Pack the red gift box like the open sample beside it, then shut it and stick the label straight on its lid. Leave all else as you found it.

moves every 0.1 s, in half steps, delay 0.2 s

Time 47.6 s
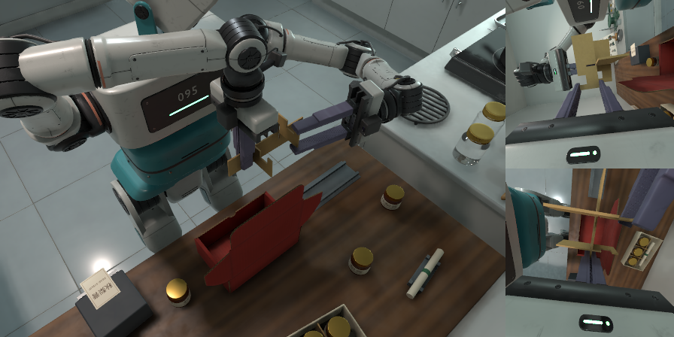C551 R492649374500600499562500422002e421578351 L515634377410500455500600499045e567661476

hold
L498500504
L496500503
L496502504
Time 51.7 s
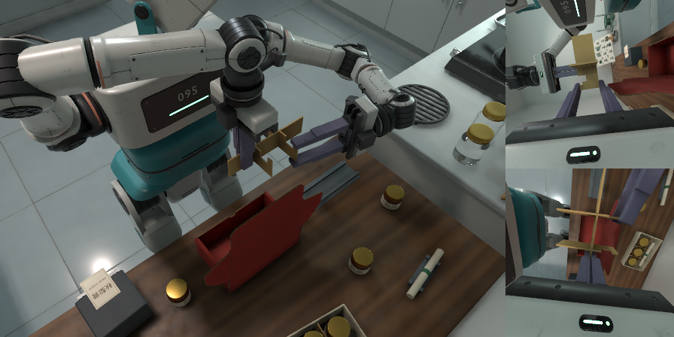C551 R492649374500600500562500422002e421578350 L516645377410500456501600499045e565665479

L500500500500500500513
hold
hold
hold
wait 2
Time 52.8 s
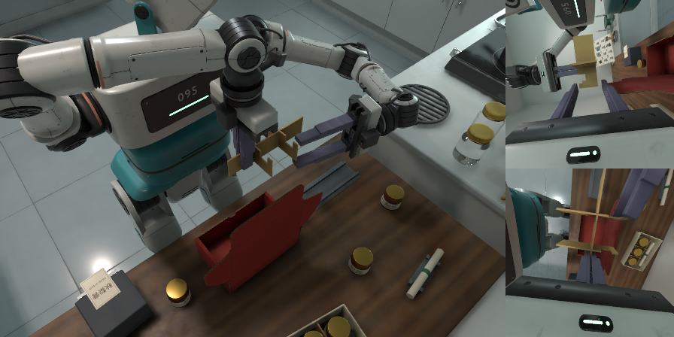C551 R492650374500600500562500422002e421578350 L520646379411502455502600500058e566664481

R479596483496500498500e496512485 L551536501519498471500
R478598485496500498500e502514483 L546544492520498470500
R480598486496500498500 L542550483520498468500
R484598483497500496500 L538552477520498468500
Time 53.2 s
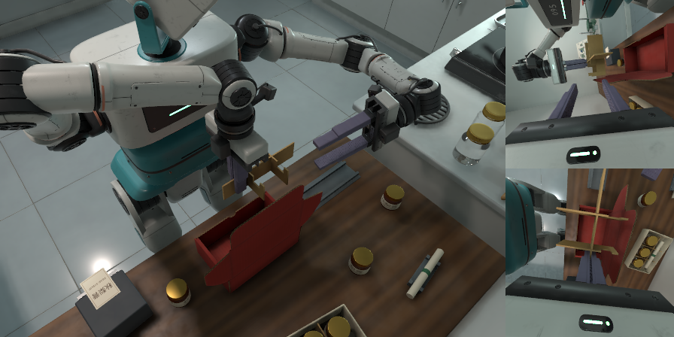C551 R488671370501600498562498422002e420581346 L531653380414526456522597513061e568658478

R487598482497500496500 L537554476520498470500
R489598477497500496500 L535554475520496470500
R491596473496500496500e529522492 L533554474520496468503
R492584476e529518496 L531554473520496468500
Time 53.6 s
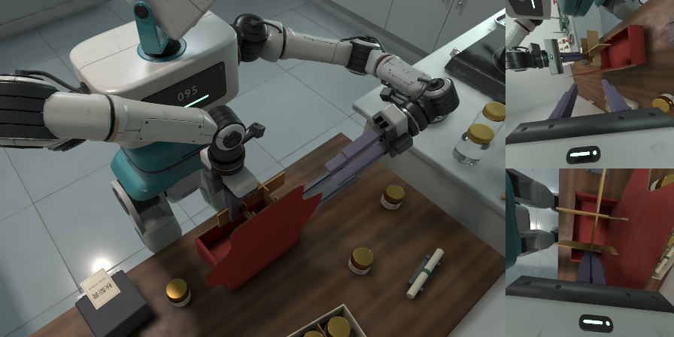C551 R485692366503600496562495422002e425586342 L539664375423551461543586528061e569654469

R494564481497498496500 L531554473519496467500
R497540487 L531556473518496469504
R499516493 L533556474518496469500
L532554476519494467500
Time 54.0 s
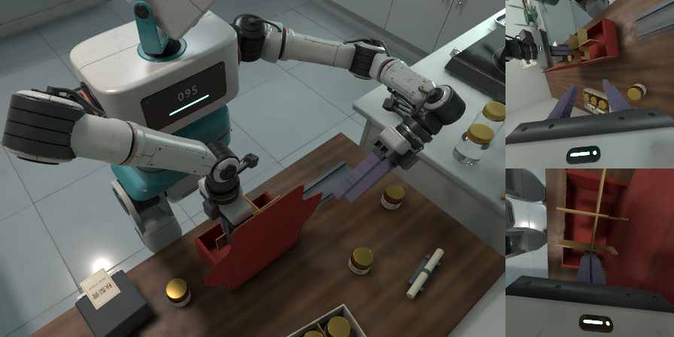C551 R483707362505600494563492423002e430590341 L546676369439573469560568541065e569650460

R500500500 L531552478519494467500
L531554478520496470500
L531554478520496470500
L531554478519494467500
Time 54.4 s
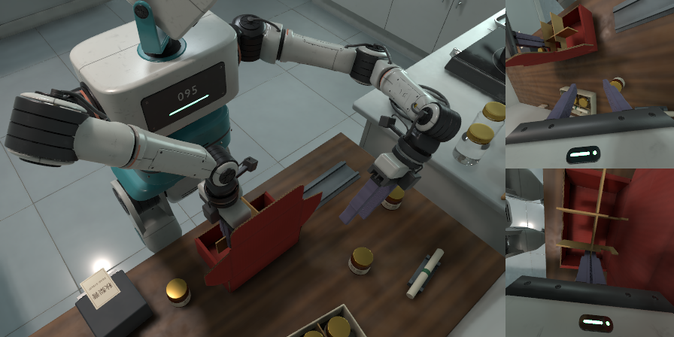C551 R483707362505600493563492423002e430590341 L553688364459589479572546552065e568647450

L532554480517494466500
L530554484516494468500
L527554487518494469500
L521548490516496472500
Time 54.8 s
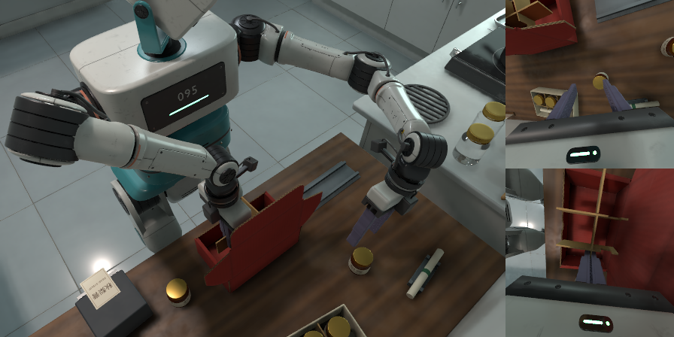C551 R483707362505600493563492423002e430590341 L560700360483598491578519559065e565646440

L514538494512498477500
L510524498505498485500
hold
hold
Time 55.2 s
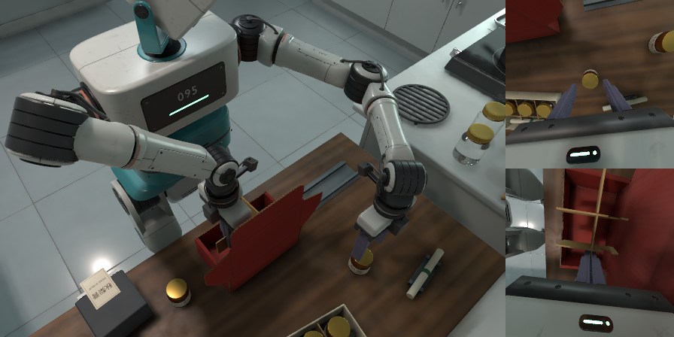C551 R483707362505600494563492423002e430590341 L563709358500600500578500562065e562646433

L500500500500500500500
hold
R500506500 L500508500
R500520500500502500500 L498520499
R503538499 L498536499
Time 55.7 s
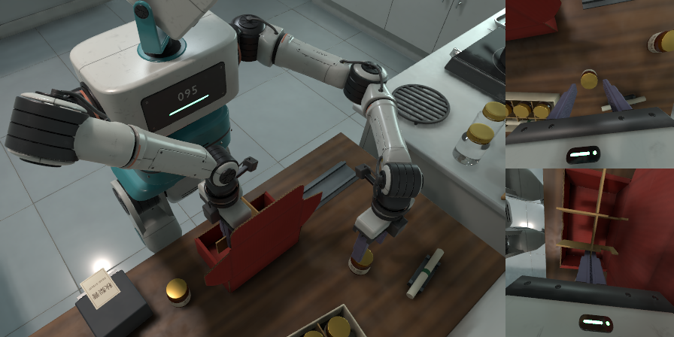C551 R483708362505600494563492423002e430590341 L563709358500600500578500562065e562647433

R504554497e529532490 L498546499
R501564498e526554475 L498542499
R501566498e520568465 L498530499
R501556498e513562469 L500516500
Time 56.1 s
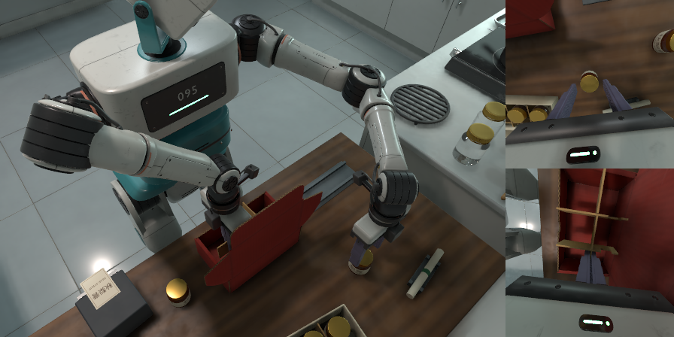C551 R484717361504600494562492422002e436598338 L563717358500600500578500562065e562651433

R503540499e509546478 L500506500
R500524500e505524489
Re502510496
hold
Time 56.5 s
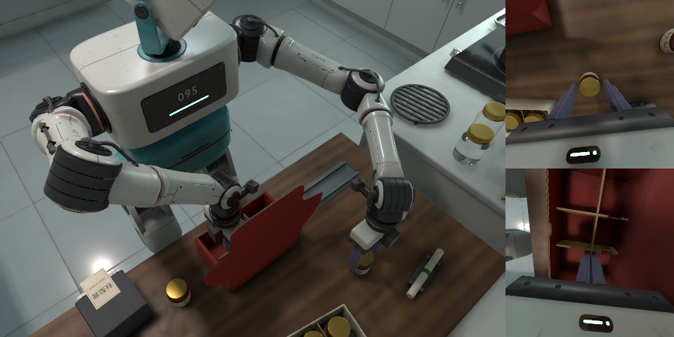C551 R484728361505600494562492422002e438608333 L563720358500600500578500562065e561652433

hold
R500500500498500499512 L500500500500500500473
hold
hold
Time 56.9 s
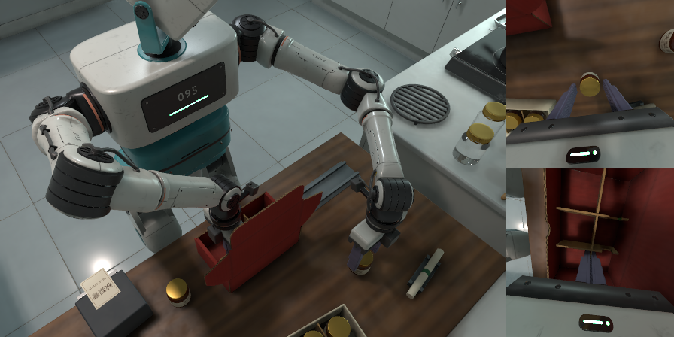C551 R484728361505600494562492422002e438608333 L563720358500600500578500562065e561652433

hold
hold
hold
hold
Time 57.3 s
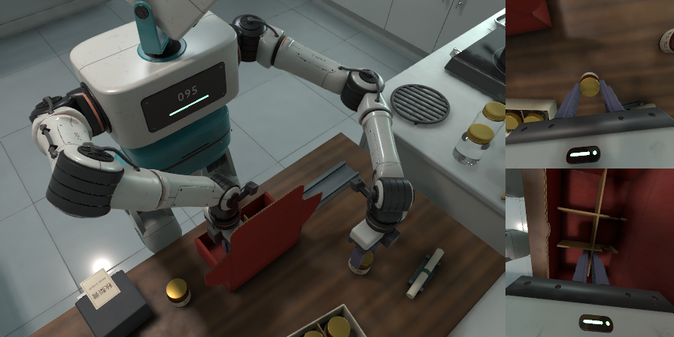C551 R484728361505600493562491422014e438608333 L563720358500600500578500562047e561652433

hold
R500486500e486504488 L500484500
R499466502500500500505e473502482 L499464502
R493440505500498504500e469480491 L496438516504500502500
R484420510502494510517 L493424537507500504500
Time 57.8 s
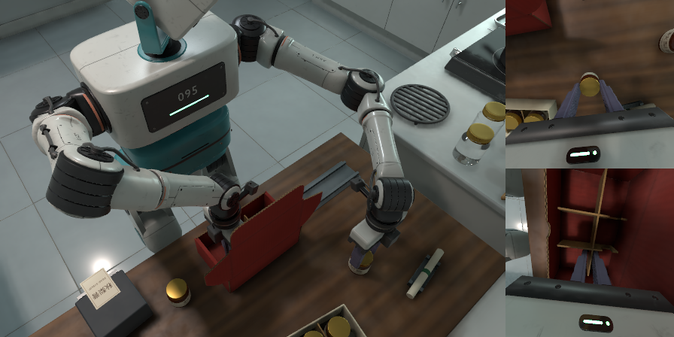C551 R484726361505600493562491422014e435609331 L563718358500600500578500562047e562650433

R467412517505488516500 L487424558506500505500
R449414517506484523511 L481432575506500505500
R439416506508480524500 L476440584509500504500e523472561
R436420490510480521511 L471446586509500504500e521468562
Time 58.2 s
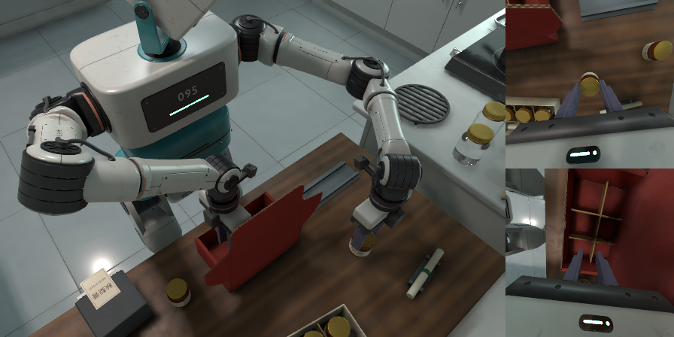C551 R478709364497600495567499426040e427601331 L561703367498600504578500562047e566644441

R434430467511480514500 L460452585506500505500
R435446446511480510512 L450458582506500505500
R443468430513480502500 L437466574e506462550
R451492420513480495500 L423474560504500502500
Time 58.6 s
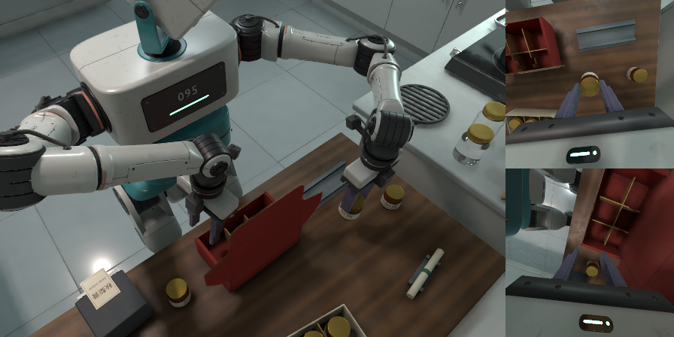C551 R465693360485599501577512437063e410599327 L554692386495600508578499562047e570639455

R456520418514480489500 L408482537
R464544424515480483500 L402496514
R473564442513482478500e411564491 L400506490
R481574462512484475500e425560498 L398514476497500501500
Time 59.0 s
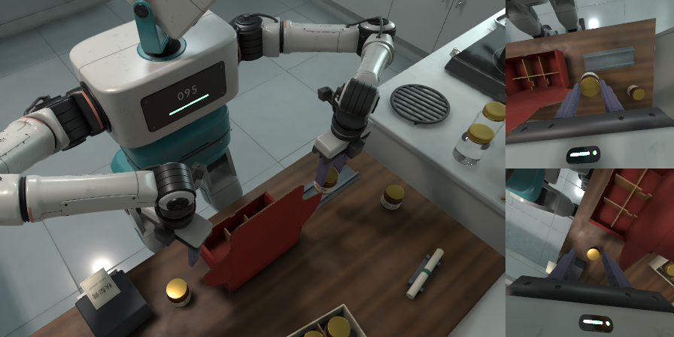C551 R454693343490599510586513451065e387610321 L536687397495599509578498562047e570634457

R491562482509486478500 L403518465496500498500
R496544496506492483500 L407522458495500497500
R499524502502496492500 L409526455495500497500e468498417
L411528454492500498500
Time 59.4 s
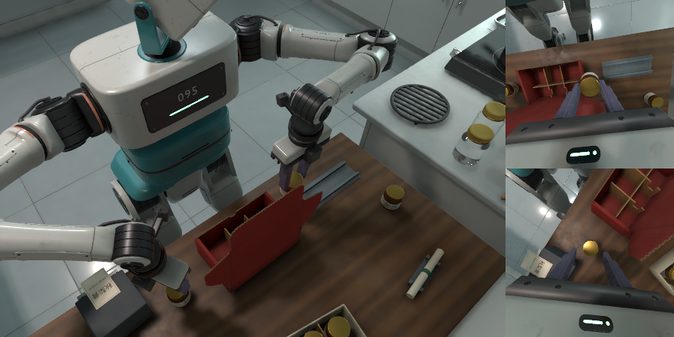C551 R451707336506598519593502462065e374621321 L515690391496600508578498562047e565634439

L414530453490500497500
L420532454490500497500
L441524466495500497500
L467514481496500498500
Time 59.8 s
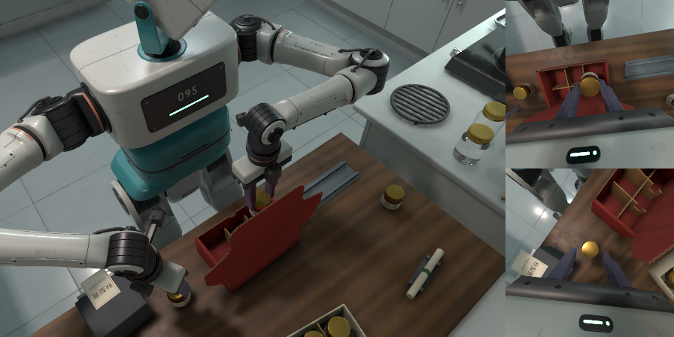C551 R451709336507598519593500463065e374622321 L496697381499600502578499562047e555635422

L488506492
hold
L500500500
hold
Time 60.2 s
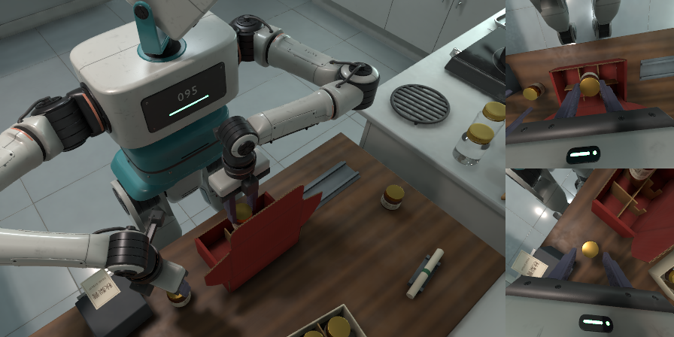C551 R451709336507598519593500463065e374622321 L489700377500600500578500562047e552636418

R500502500 L500500500
R502514501e497512496 L500510500
R503528504e504526493 L500524500
R504540506 L501542498
R504544509 L501554498
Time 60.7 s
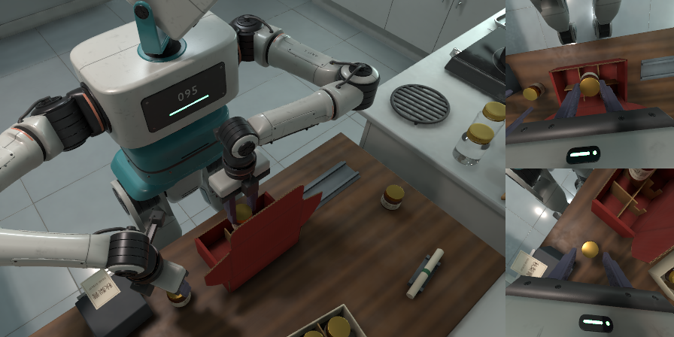C551 R451712336507598519593500463065e374624320 L489702377500600500578500562047e552638418

R504536509 L500562500
R502522505 L500560500
L500546500
R500502500 L500528500
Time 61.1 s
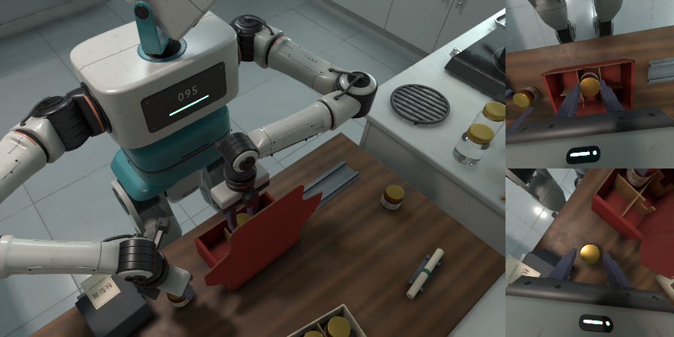C551 R452719338507598519593500463065e377627319 L489714377500600500578500562047e552644418

L500512500
hold
hold
R500500500501500498473 L500500500500500500510
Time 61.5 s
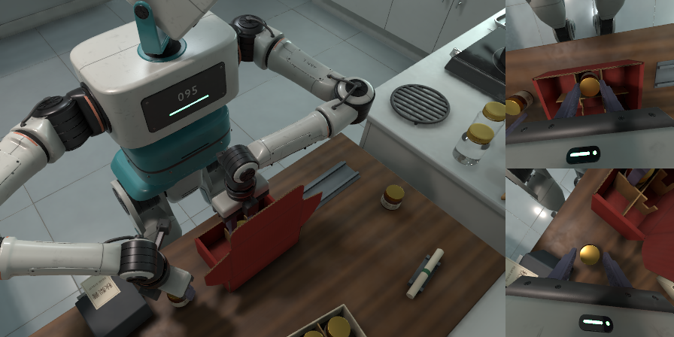C551 R452720338507598519593500463065e377627319 L489719377500600500578500562047e552647418

L500500500500500500506
R499500502500500500500
hold
hold
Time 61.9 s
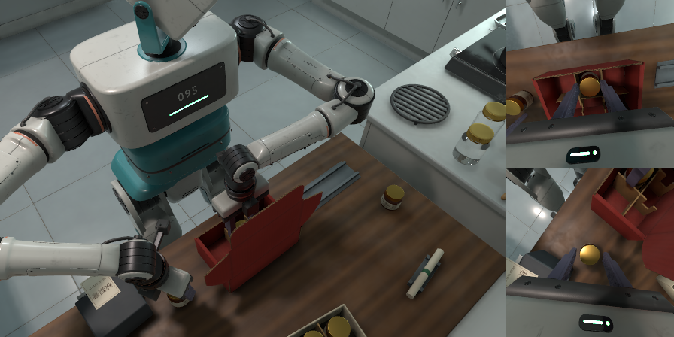C551 R452720338508598519593500463047e376628319 L489719377500600500578500562057e552647418

hold
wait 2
R500484500 L500484500
R501466503502498501500 L502466501
R509442513506494501500 L508448506502496501500
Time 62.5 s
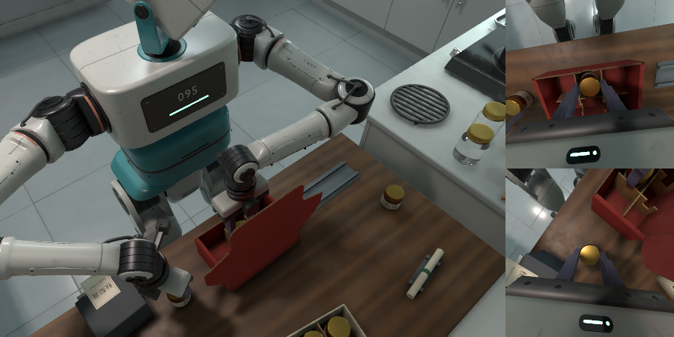C551 R452718338508598519593500463047e376627319 L489718377500600500578500562053e552646418

R515424528510488503500 L518438513504492500504
R522414540511484501500e524464501 L541436525506490501500
R527416549509484500500e529460501 L564442538507488499506
R534428557504484500500e543462499 L578454550507488499500
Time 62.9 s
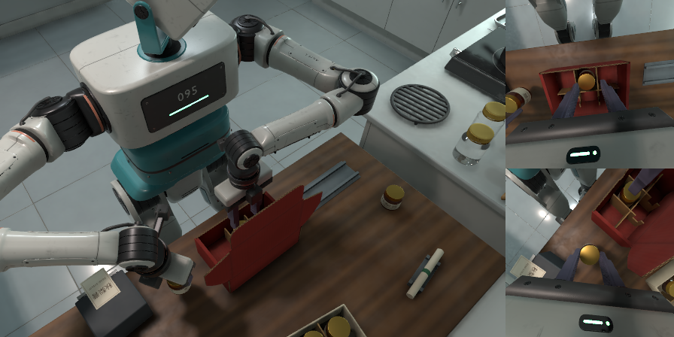C551 R455703343505597526596503471047e378622320 L494706380500600503575498566057e555639422

R542444563500484500500e561462499 L585468553509488500500
R553468564495486497500e573464501 L590478552507486499500
R560494563491486496500e584470502 L593484551507486499504
R562520555491488496500e592482503 L595490547504486500500
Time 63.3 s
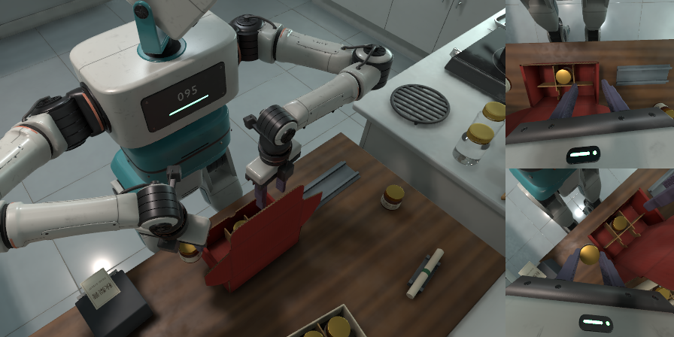C551 R464691357502597526598502482047e391613320 L512698391499600507568495573059e565636439

R561540544493492496500e591496505 L597496544503488499500
R543540526 L598502537504488497500
R521526512 L599504529502486496503
R508512502 L601508526500486496500
